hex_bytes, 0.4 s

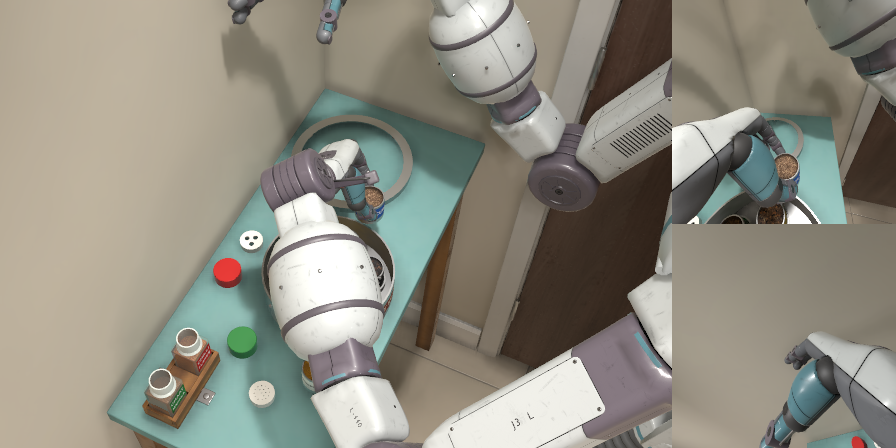R -73 780 902, -52 9 -85, -84 12 53, 119, tips 21 -14 152, 30 130 154, 6 130 155. L 53 1133 865, 42 91 3, 6 1 -100, 26, tips 22 -25 153, 22 -90 154, 9 -55 80. Camera 1248, 0 81 58, 100 0 0

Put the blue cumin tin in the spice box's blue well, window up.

8008008018008008000008008008008008008008008008004D7A7E66683280078AE758008008008008008008007EF7F2
